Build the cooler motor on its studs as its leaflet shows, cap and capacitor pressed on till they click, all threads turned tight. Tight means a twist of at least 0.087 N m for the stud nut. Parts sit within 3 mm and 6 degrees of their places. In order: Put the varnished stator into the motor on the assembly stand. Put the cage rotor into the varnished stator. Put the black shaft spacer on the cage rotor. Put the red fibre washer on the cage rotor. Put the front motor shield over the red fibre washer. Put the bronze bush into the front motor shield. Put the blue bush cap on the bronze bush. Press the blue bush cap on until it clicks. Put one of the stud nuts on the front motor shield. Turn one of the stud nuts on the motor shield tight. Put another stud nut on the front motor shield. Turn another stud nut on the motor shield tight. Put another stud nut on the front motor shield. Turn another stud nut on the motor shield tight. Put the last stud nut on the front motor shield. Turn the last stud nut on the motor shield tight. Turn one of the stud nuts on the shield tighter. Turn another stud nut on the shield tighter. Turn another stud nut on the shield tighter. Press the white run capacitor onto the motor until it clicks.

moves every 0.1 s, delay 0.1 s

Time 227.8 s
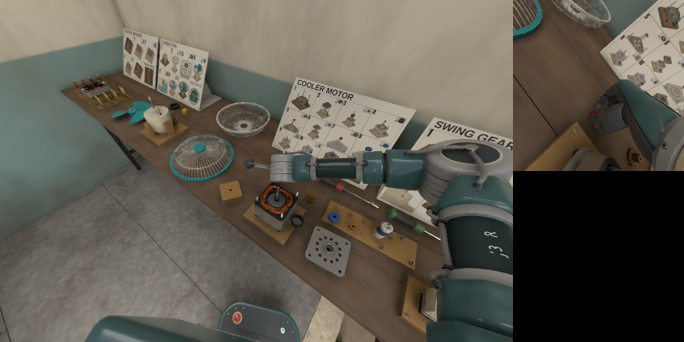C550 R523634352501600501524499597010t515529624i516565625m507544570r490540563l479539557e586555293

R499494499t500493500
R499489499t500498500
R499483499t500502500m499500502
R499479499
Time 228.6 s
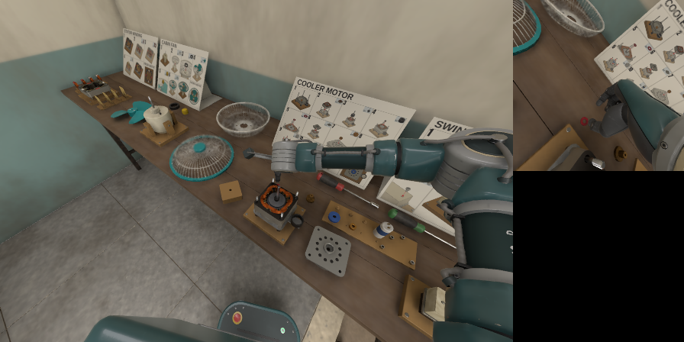C550 R523623352501600501525499597018t515524624i515570625m506543574r490540566l479539559e587549292

hold
hold
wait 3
R499495499501489499500
R499490499501477499500
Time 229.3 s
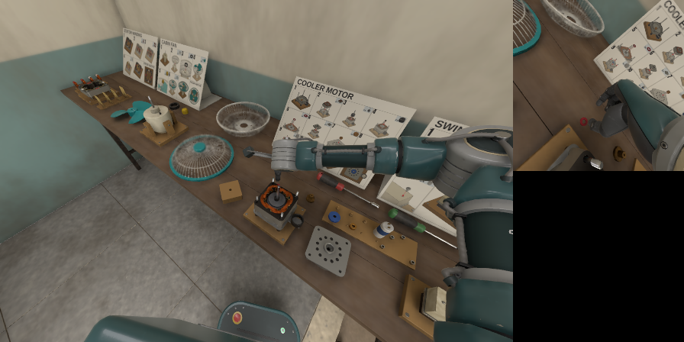C550 R523622352501600501523499597018t515524624i515570625m507544574r490540566l479539559e587547292

R500487499500469500500e521487484
R499488499499464500500e518486485
R499491500499461500500e516488486
R499495499499462501500e510488490
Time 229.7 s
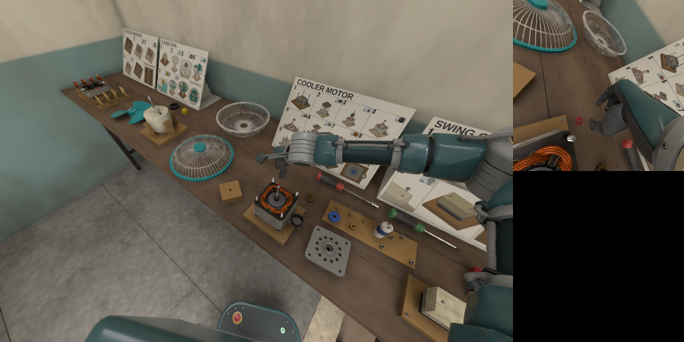C550 R523618352502600501476500597018t515524624i515570625m507544574r490540566l479539559e594543287

R499498499500466501500e503487495
R499500499500469501500
R498500499500471501500
R498502497500470501500e508533497
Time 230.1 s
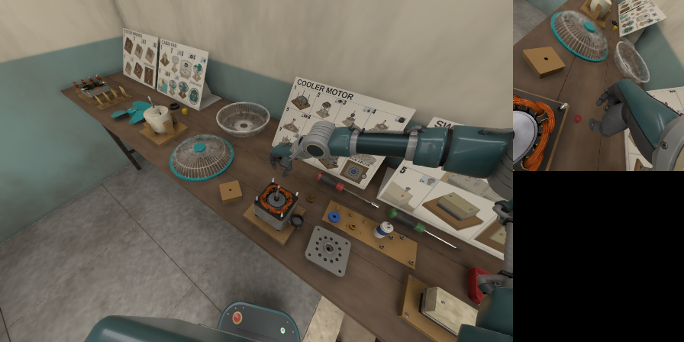C550 R523617351501600500433500574018t515524624i515570625m507544574r490540566l479539559e597539284

R498505495500469501500
R499506494500470501500
R498504495501474501500
R497504496501481500500
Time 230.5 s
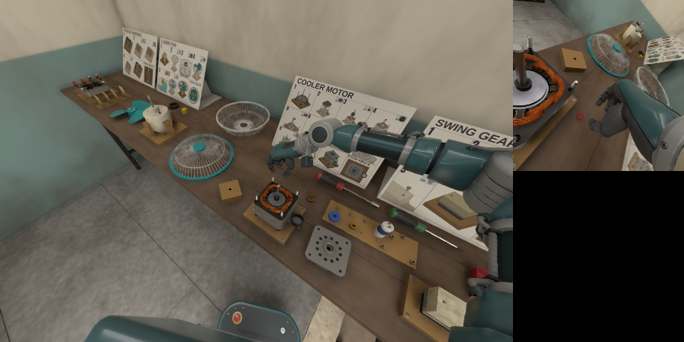C550 R523618350500600500408500539018t515524624i515570625m507544574r490540566l479539559e598550283

R498503497500488500500
R499501498500494500500
hold
hold
